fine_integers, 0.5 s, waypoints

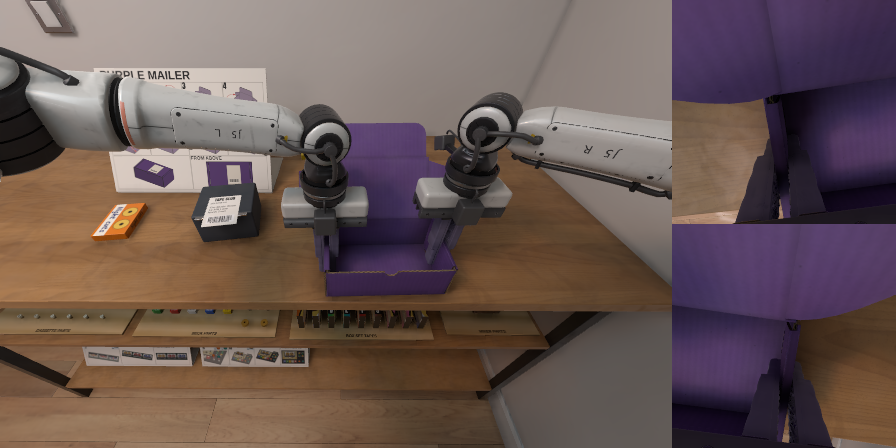R 496 -152 29, 0 0 -100, 12 -99 0, 9. L 467 56 17, 1 0 -100, 12 -99 0, 9. Base. Head 6 43. Camera 152 8 416, 73 7 -68, 10 -99 0
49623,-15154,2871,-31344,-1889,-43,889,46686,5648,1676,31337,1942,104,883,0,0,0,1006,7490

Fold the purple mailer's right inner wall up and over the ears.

49702,-15250,2839,-31343,-1867,-37,49,46636,5867,1285,31375,1929,-2,0,-5,14,7,1013,7487
